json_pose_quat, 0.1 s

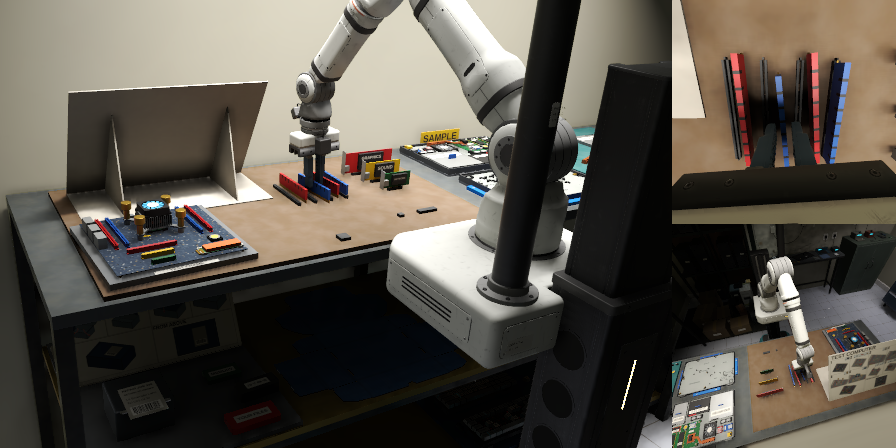R 624 92 895, 0 -4 -100, 10 -99 4, 18. Base. Camera -696 832 1430, 78 -48 -39, -50 -86 6
{"arm": {"position": [0.624, 0.092, 0.895], "rotation": [0.019, 0.999, 0.051, 0.001], "gripper": 0.018}, "base": [0.000, 0.000, 0.000]}

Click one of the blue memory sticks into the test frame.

{"arm": {"position": [0.624, 0.092, 0.896], "gripper": 0.000}}
